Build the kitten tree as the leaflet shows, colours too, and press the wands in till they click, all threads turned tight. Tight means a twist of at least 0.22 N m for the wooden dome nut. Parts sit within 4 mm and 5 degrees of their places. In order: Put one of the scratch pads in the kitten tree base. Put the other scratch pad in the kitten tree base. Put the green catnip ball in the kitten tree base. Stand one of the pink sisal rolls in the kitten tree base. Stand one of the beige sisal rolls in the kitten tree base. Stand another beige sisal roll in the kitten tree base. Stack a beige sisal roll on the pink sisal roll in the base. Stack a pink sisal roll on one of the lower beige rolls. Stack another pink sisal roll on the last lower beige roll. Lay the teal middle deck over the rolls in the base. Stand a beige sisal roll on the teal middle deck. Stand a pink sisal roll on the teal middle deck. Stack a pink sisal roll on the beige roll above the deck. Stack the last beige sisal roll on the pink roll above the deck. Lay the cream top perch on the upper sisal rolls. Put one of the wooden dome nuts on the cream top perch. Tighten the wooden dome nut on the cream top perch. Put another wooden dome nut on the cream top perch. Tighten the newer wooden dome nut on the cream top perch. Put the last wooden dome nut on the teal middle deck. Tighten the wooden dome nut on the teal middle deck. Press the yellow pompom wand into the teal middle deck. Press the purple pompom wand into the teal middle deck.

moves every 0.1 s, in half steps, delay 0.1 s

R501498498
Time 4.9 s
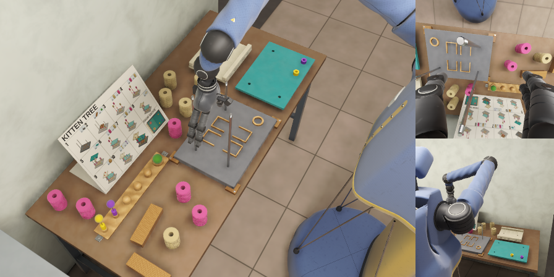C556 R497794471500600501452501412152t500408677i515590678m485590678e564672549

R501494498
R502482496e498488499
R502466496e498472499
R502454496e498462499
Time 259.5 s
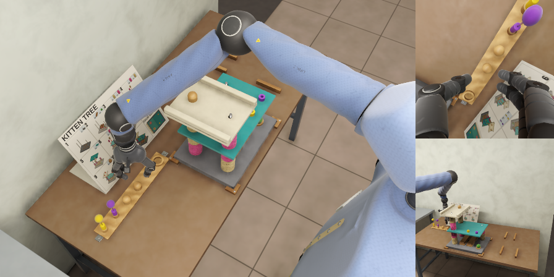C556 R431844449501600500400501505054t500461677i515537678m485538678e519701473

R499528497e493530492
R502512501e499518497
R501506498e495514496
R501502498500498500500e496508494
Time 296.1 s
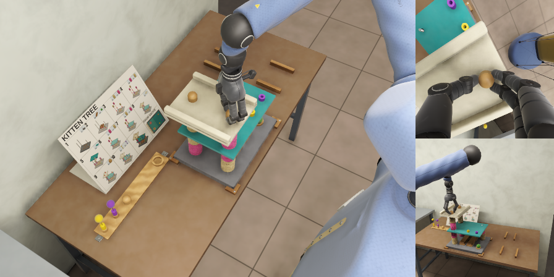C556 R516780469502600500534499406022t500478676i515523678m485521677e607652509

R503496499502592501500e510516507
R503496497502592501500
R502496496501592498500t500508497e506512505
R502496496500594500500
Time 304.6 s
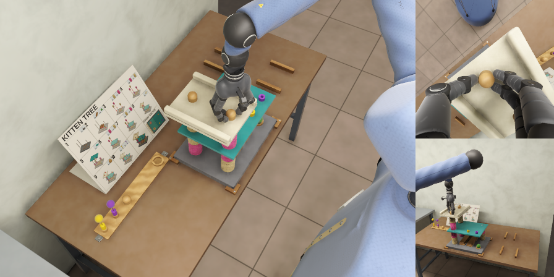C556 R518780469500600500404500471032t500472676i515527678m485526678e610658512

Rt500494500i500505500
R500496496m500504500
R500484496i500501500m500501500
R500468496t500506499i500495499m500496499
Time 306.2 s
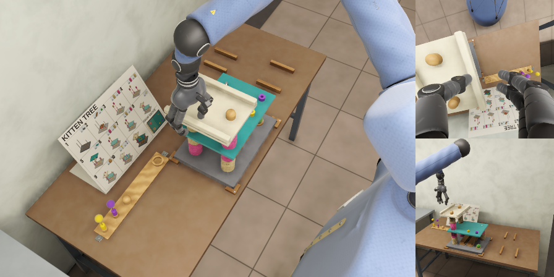C556 R483767450501600499426501433053t500461676i515537678m485537678e575642497

R432558467501464503500
R440564473501464503500
R446570480501464503500
R448574483501464503500
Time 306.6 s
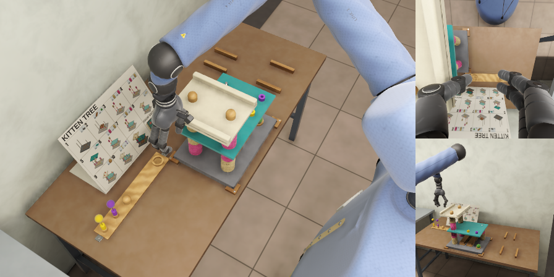C556 R468781443501600500448501415053t500461676i515537678m485537678e556649491

R450574484501464503500
R454576485501464503500
R452578489501462503500
R451576491500462504500e449548477
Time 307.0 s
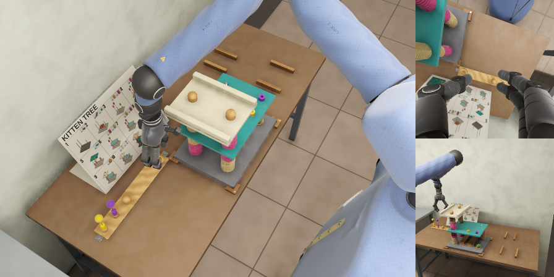C556 R457798440502600500473500404053t500461676i515537678m485537678e542659486

R450576488501464503500e447546471
R448576489501464503500e443548465
R443578489501464503500e444552463
R439574490501464503500e442556458
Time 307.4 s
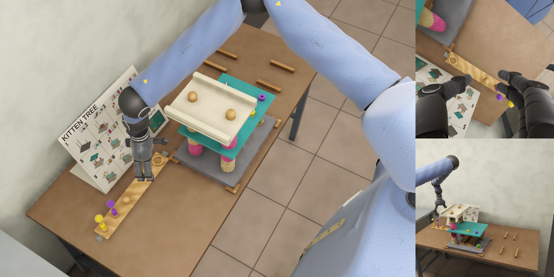C556 R445815438501600500502500400053t500461676i515537678m485537678e530669478

R437576489501464503500e443566456
R434578490501466503500e446574455
R436582491501466503500e455594464
R439584490502468505500e459600459
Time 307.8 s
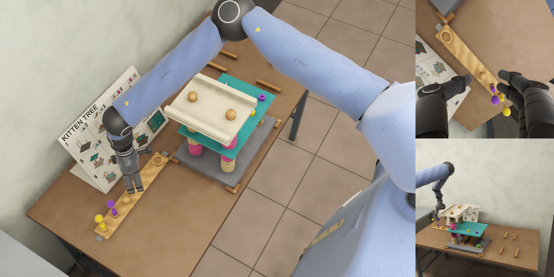C556 R430832436501600499529499404053t500461676i515537678m485537678e517682468

R451586491503472503500e461594460
R466582493501476503500e473594468
R479560497501486503500e489572480
R496542498e494548489
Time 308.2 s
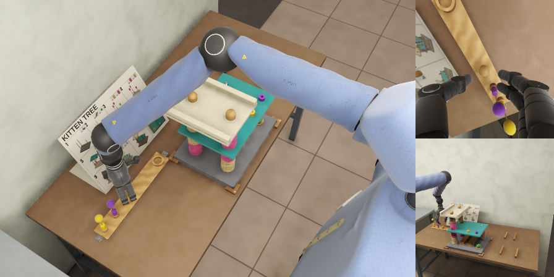C556 R420851435501600499547499412053t500461676i515537678m485537678e509701460

R501518503
R502510501
R501504498
R499502497
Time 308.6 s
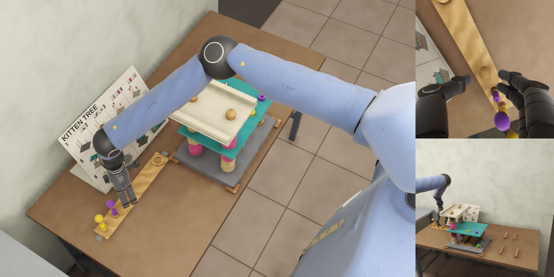C556 R420855435500600500548500412053t500461676i515537678m485537678e508707458

hold
hold
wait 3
R501500498
hold
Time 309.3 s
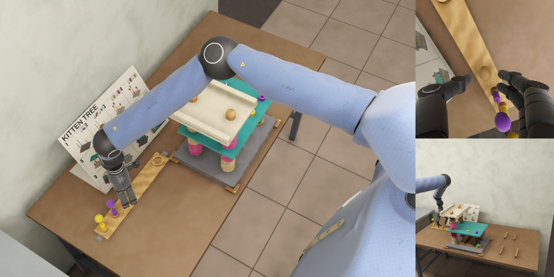C556 R420856435500600500548500412053t500461676i515537678m485537678e508708458

hold
hold
R503508499
R503520499
R503534499e498542490
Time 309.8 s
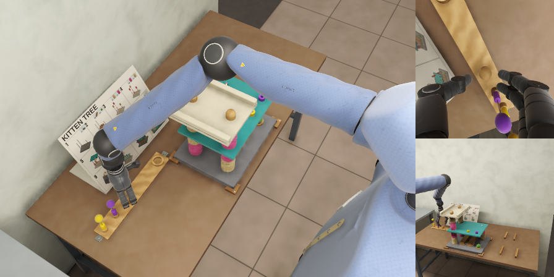C556 R420857435500600500548500412053t500461676i515537678m485537678e508709458

R501538498t500504500i500495500m500496500e502556492
R501534498t500512500i500488500m500488500e502548492
R503524499i500488500m500488500e499536493
R501510498t500512500i500488500m500488500
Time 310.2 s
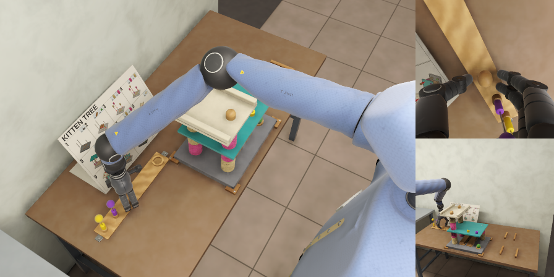C556 R420865435500600500548500412045t500465676i515533678m485534678e509717457

Rt500503499i500496499m500497499
Rt500514496i500489497m500489497
Rt500521491i500483494m500484494
Rt500516494i500488496m500487496
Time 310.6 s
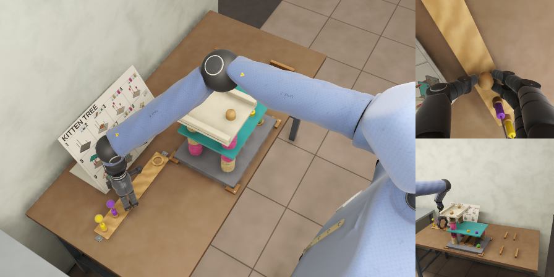C556 R420866435500600500548500412024t500476676i515522677m485524677e509719457

Rt500514495m500487496
Rt500513496i500490497
hold
hold
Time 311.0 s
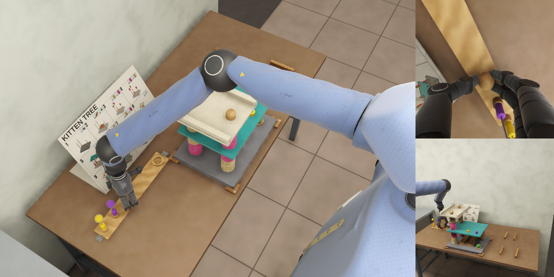C556 R420866435500600500548500412021t500478675i515520677m485523677e509719457

hold
R501478498t500512496i500491497m500489497
R502456501500498500500t500511496
R508430510500490500500
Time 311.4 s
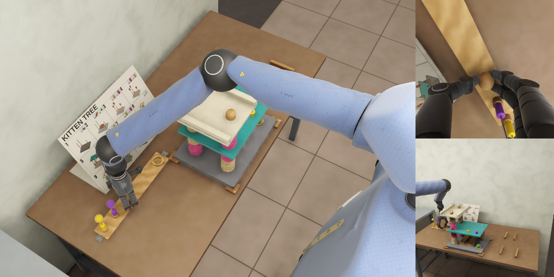C556 R420865435500600500548500412021t500478676i515520677m485523677e509718458

R518416524500480500500t500512496
R529414548500474500500e527424541
R539428568501470498500
R544440582501466498500
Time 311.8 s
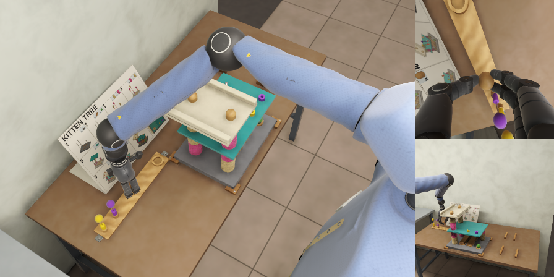C556 R424849441499600500559501419021t500478676i515520677m485523677e514703466

R545450584498466499500e550464554
R544454586498464499500e553478553
R545458589501464498500e551472547
R541456587500462500500e549476542
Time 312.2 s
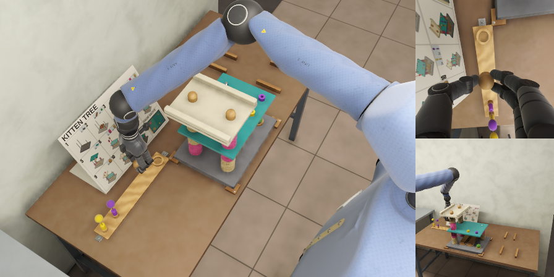C556 R433838460499600500578500437021t500478676i515520677m485523677e525692479

R539458584500462500500t500511496i500492498e548484540
R537456583501464498500e545486536
R537456583501464498500e544490533
R535456582500462500500e543488531
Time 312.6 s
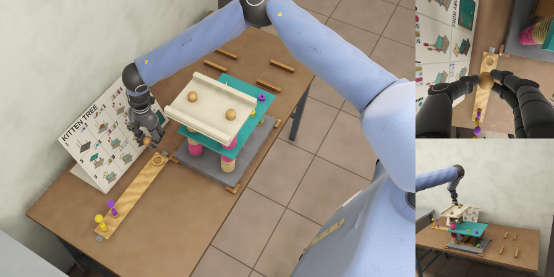C556 R442828480500600500592500462021t500478676i515520677m485523678e537686488

R535456578502462501500t500510496i500493497m500490497e538480524
R535450578502464501500e541486525
R540452576501464498500e540486523
R543454575501462498500e537480519
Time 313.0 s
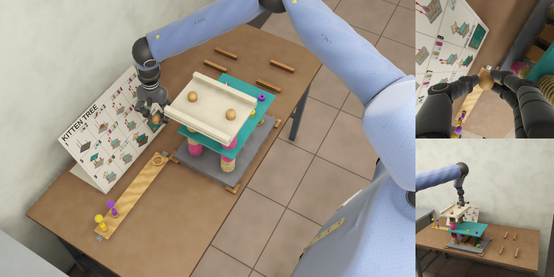C556 R450819498499600500599501490021t500478676i515520677m485523678e549681496

R546454574502462501500t500511496i500492497m500489496e542490524
R554458569500464500500t500512495i500491497m500488496e550490525
R563458569500462500500e556494528
R570460563503462499500e564496529
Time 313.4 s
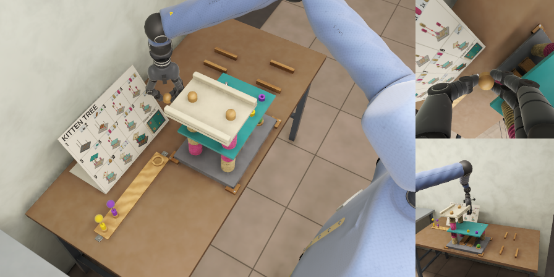C556 R461810515500600499598501518021t500478675i515520677m485523677e560676501

R579468558503464499500t500513495e565488525
R588474549501464498500i500490497m500487496e573496527
R595476543500464500500t500514495e585504530
R602488538500466500500
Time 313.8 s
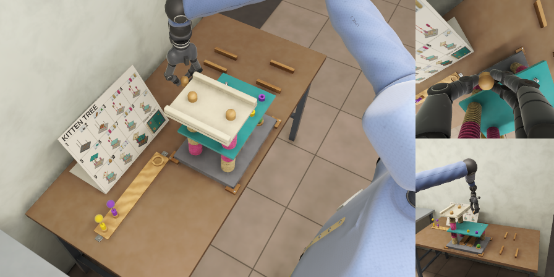C556 R478803528500600500589500546021t500478675i515520677m485523677e578673508

R602496531501468498500
R603504525501468498500e588510520
R600514522500472500500e591532522
R589532517500480500500t500513496
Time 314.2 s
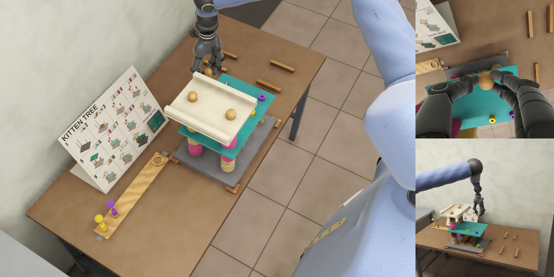C556 R500802536499600500574500567020t500478675i515520677m485523677e599673514

R572544511501486498500
R540538503499492497500
R512522499t500512495i500492497m500489496
R502512496t500511496m500489497
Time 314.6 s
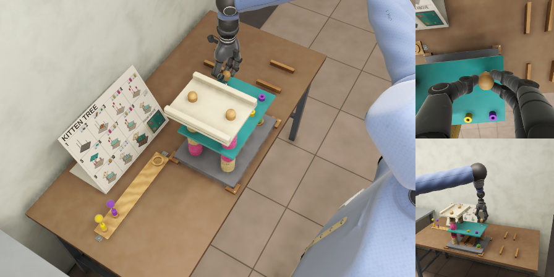C556 R516811539500600500566500575021t500478676i515520677m485522677e612678516

R502508496i500493498m500490497
hold
R503500497t500510497
hold
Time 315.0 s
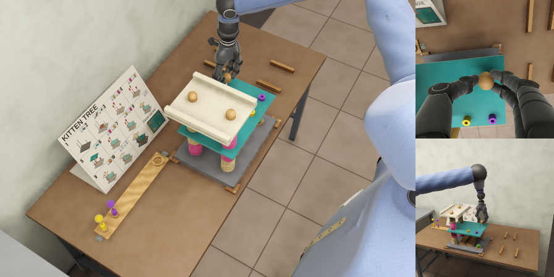C556 R516814539500600499566500575021t500478676i515520677m485523678e612679516

Rm500490497
Rt500509497i500494498m500491497
hold
R499496497
hold
R499496497
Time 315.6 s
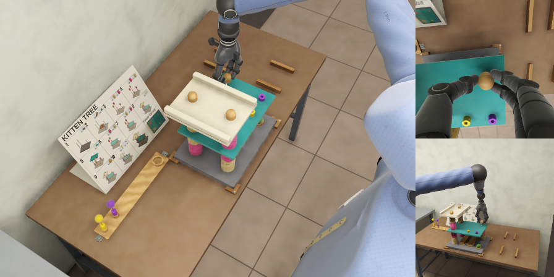C556 R516814539500600499566500575021t500478676i515520677m485523678e612680517

R499494497
hold
R500496496
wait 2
R499504497502500501500
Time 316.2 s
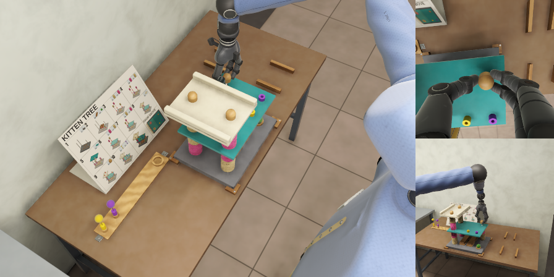C556 R516814539500600499566500575021t500478676i515520677m485523678e612680516

R499512497503500499500
R499516497
R499516497
R500514496
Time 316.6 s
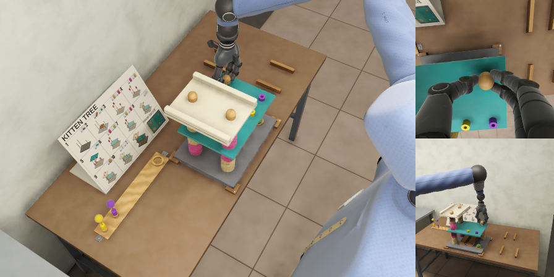C556 R516817539501600500566499575021t500478676i515520677m485523678e611681517

R502512496
R502506496
R500502496
hold
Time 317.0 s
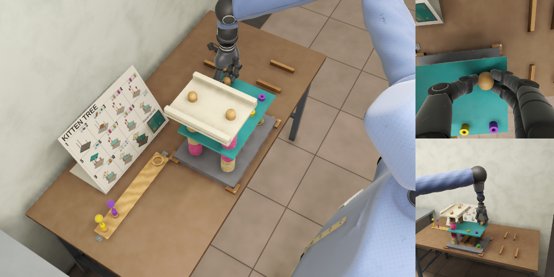C556 R516820539501600501566499575021t500477676i515520677m485522677e610683517

hold
hold
R501500498499542502500
R500500500499584502500
R500500500500598500500e501528503
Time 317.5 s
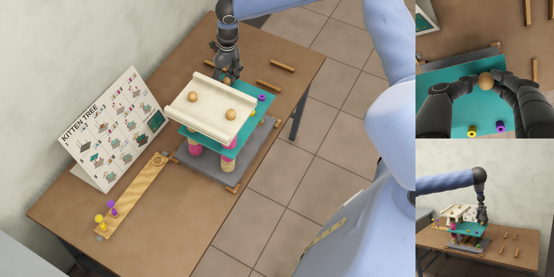C556 R516820539500600500580500559021t500477676i515520677m485523677e611684517

R500500500500600500500
R500500500502600501500
R503500499502598501500
R503500499499600502500e508528502
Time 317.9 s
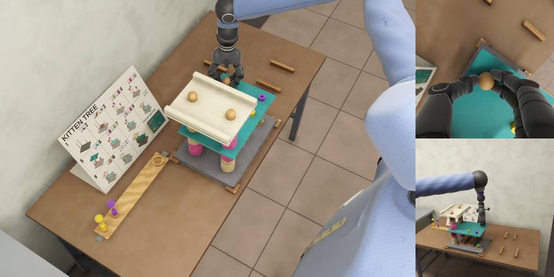C556 R516820540501600501599499489021t500478676i515520677m485523677e613689518

R503500499499600502500
R503500499500600500500t500510496
R503500499500598500500
R503500499502600501500e504522502
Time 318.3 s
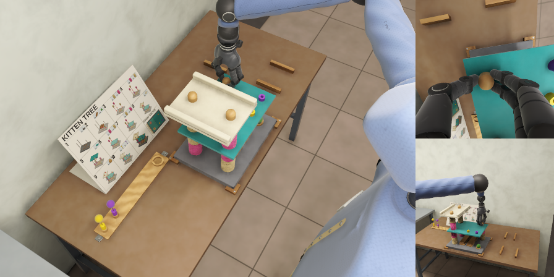C556 R516820540501600501565500424021t500478676i515520677m485523677e615694518

R503500497502600501500t500510496i500493498m500490497
R503500497500600500500t500511496i500492497
R503500497499598502500m500489497
R502500496502594501500t500512496e502522501
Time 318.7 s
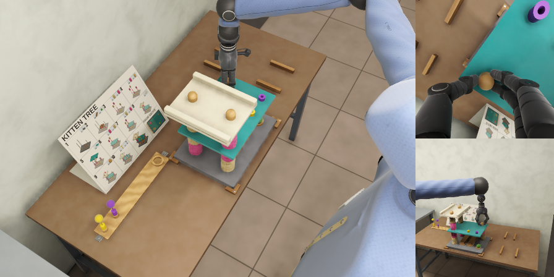C556 R517820540501600500496501400021t500478676i515520677m485523677e617699518

R502498496500594500500
R502498496500596500500i500491498m500489497
R502500496500594500500t500512495e496518500
R502498496500594500500
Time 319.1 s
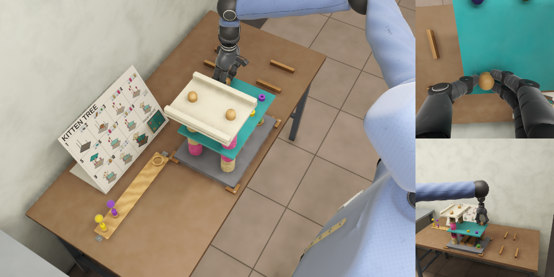C556 R517820539501600501431501428021t500478676i515520677m485523677e618703518

R500500496500594500500
R502500496502594501500t500511496i500492497m500490497
R501500498502596501500e500516500
R501498498500596500500
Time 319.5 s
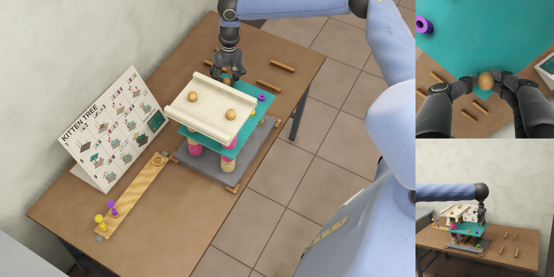C556 R517820539500600501400500490021t500478676i515520677m485522677e619707518

R499498497500596500500
R499500497500594500500
R499498497500594500500e492516498
R499498497500594500500t500510497i500494499m500492498
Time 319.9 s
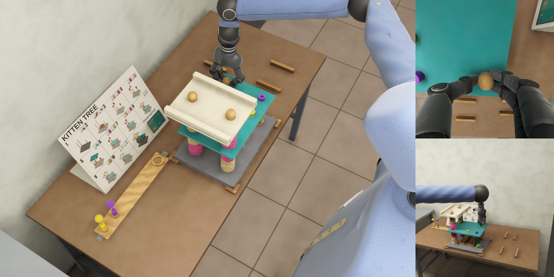C556 R517820538501600501419500558021t500478676i515520677m485522677e620710518

R498500499500596500500t500503499i500498499m500497499
R500498500500594500500t500499500i500501500m500501500e496520498
R501498498500566500500t500498500i500502500m500502500
R501498498500528500500t500497500i500504500m500504500
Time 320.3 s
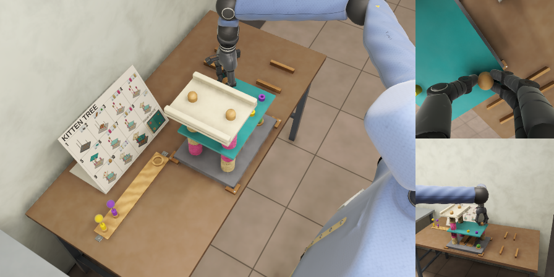C556 R516820538501600500475500597024t500476676i515521677m485523677e619713517

Rt500496500i500504500m500505500
Rt500495500i500507500
Rm500503500
Ri500504501
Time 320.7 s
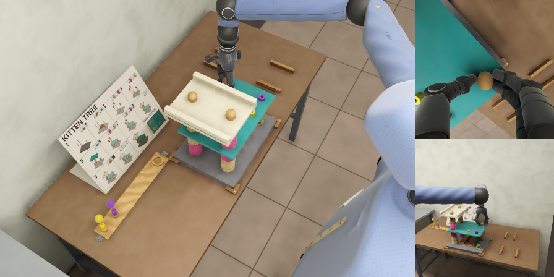C556 R516820539501600500481500598034t500471676i515526677m485528677e619714517

R502498496500488500500i500502501m500501501
R502498496500452500500
R502496496500420500500e497486501
R503494497500410500500
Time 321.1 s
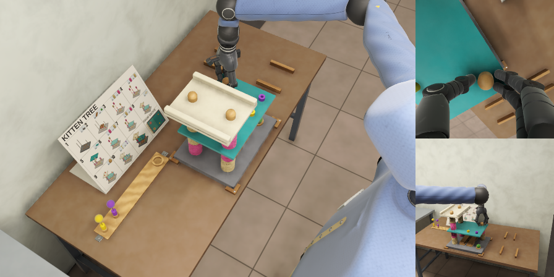C556 R516821538501600500465500594037t500469676i515529678m485529678e619714517

R503494499502406501500
R503496499500408500500
R503496499500408500500e493486501
R501496498500408500500
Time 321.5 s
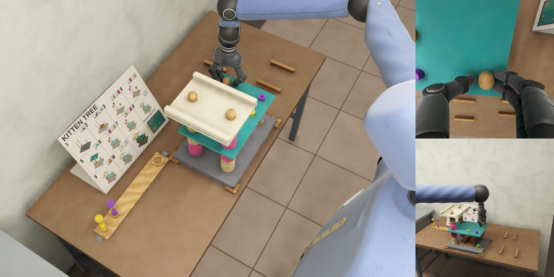C556 R517820539501600500413501549037t500469676i515529678m485529678e620710518

R500494500500408500500
R502496501500406500500
R502496501500408500500e496486500
R501496498500408500500
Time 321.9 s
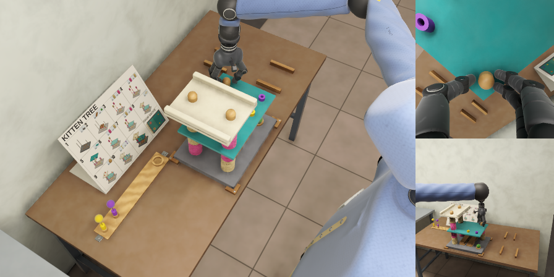C556 R517820539501600500404501471037t500469676i515529678m485529678e619707518

R498494499500406500500
R498494499500406500500e487484500
R498496499500408500500
R498496499502406501500
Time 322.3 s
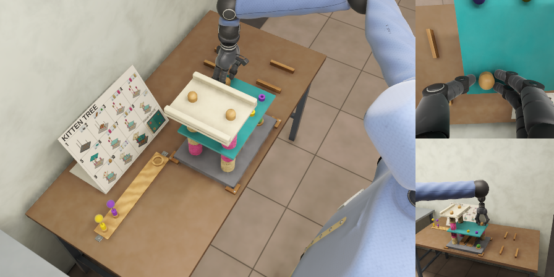C556 R517820540501600499446500416037t500469676i515529678m485529678e618703518

R498496499502404501500e488482501
R499496497500402500500
R497496497500402500500
R497496497500404500500
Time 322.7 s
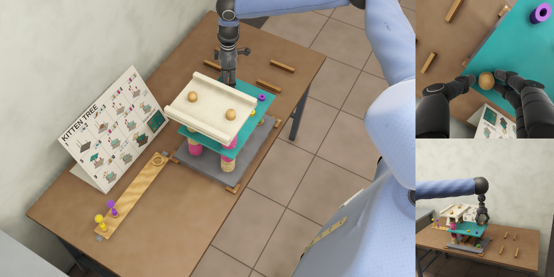C556 R517820540501600500518499402037t500469676i515529678m485529678e616698518

R499496497500404500500e487484499
R499496497500404500500
R497494497500402500500
R496492494500404500500e483478499
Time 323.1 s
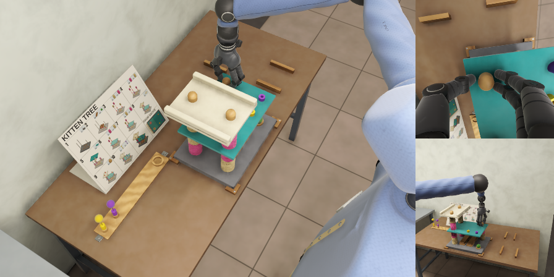C556 R516820540501600500579499439037t500469676i515529678m485529678e614695518

R499496493500404500500e483478499
R498496495502402501500
R500500496500404500500
R500496496499404502500t500504501i500495500m500494500e488480497
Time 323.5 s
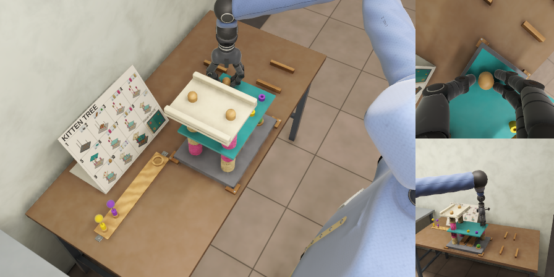C556 R516820539502600500600498509037t500469676i515529678m485529678e612689518

R501494494499402502500
R502494492500402500500t500504500i500495500m500494500
R501494494500404500500t500501500i500499500m500499500
R501496494500410500500t500506498i500496499m500495498
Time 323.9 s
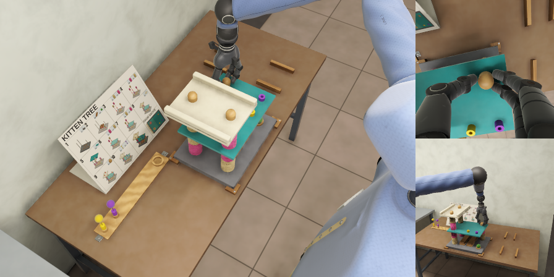C556 R516820539501600500567499574028t500473677i515525678m485524679e610684517

R499496497500470500500t500513495i500491497m500490496
R498498499500548500500t500518493i500487495m500485495e499514502
R498496499500590500500t500514495i500490497m500487496
R500494500502600501500t500515495i500490497m500486496
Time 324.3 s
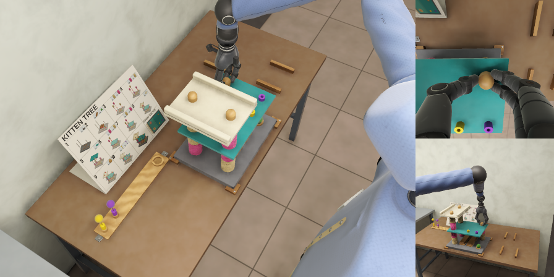C556 R516820539501600500566499576022t500477675i515521677m485522678e609682517

R499494502502598501500
R500496500500598500500e501528503
R500496500500598500500t500513495i500491497
R502496501500598500500t500512496i500492498m500488496
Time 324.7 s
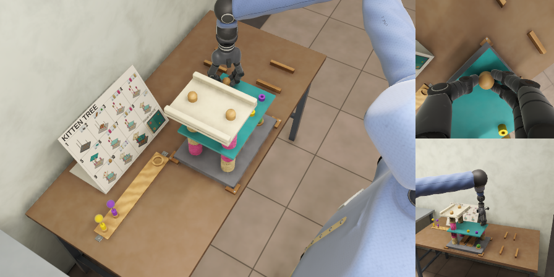C556 R516820539501600500599499511021t500478675i515521677m485522678e611688517

R502494501500598500500t500510496i500493498m500489496
R502496501500596500500e508522502
R503496499502596501500t500509497i500494498m500490497
R503494499500598500500
